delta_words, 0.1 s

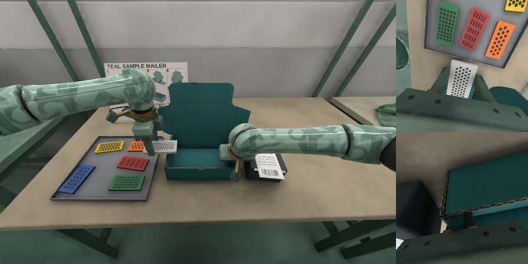R 128 458 361, 0 91 41, -100 0 1, 9. L -153 359 345, 0 100 0, -2 0 100, 54. Base. Head 0 41. Camera 1282, 0 65 76, 100 0 0

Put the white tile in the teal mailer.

R right 1 down 5 tipaway 1 close 9 L right 55 away 4 cw 2 close 10 B500500500 E499500
